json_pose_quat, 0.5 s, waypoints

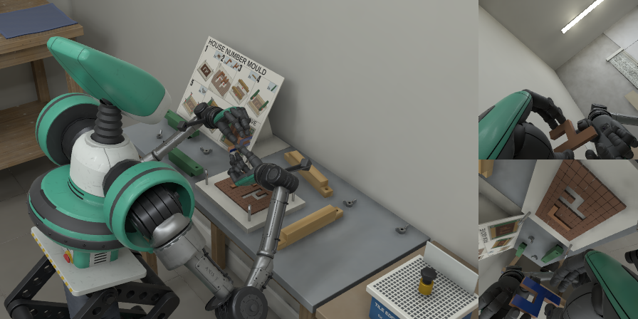R 433 -15 182, 1 95 31, 1 31 -95, 24, tips 15 27 124, 24 66 126, 6 66 125, -10 41 65, -22 40 58. L 465 5 207, -3 -94 -34, 2 34 -94, 35, tips 15 -20 124, 24 -70 126, 7 -70 125, -10 -43 56, -22 -42 51. Base. Camera -400 -1174 1089, 49 68 -55, 81 -59 0
{"right": {"position": [0.433, -0.015, 0.182], "rotation": [0.808, -0.589, 0.002, -0.005], "gripper": 0.024, "thumb": [0.015, 0.027, 0.124], "index": [0.024, 0.066, 0.126], "middle": [0.006, 0.066, 0.125], "ring": [-0.010, 0.041, 0.065], "little": [-0.022, 0.040, 0.058]}, "left": {"position": [0.465, 0.005, 0.207], "rotation": [0.005, -0.017, -0.818, 0.575], "gripper": 0.035, "thumb": [0.015, -0.020, 0.124], "index": [0.024, -0.070, 0.126], "middle": [0.007, -0.070, 0.125], "ring": [-0.010, -0.043, 0.056], "little": [-0.022, -0.042, 0.051]}, "base": [0.000, 0.000, 0.000]}

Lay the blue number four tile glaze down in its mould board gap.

{"right": {"position": [0.413, -0.056, 0.169], "rotation": [0.772, -0.629, -0.093, -0.024], "gripper": 0.025, "ring": [-0.010, 0.041, 0.066], "little": [-0.021, 0.039, 0.060]}, "left": {"position": [0.468, 0.000, 0.191], "rotation": [-0.003, -0.015, -0.852, 0.523], "gripper": 0.020, "thumb": [0.016, -0.033, 0.122], "index": [0.023, -0.063, 0.124], "middle": [0.006, -0.064, 0.123], "little": [-0.021, -0.041, 0.051]}}
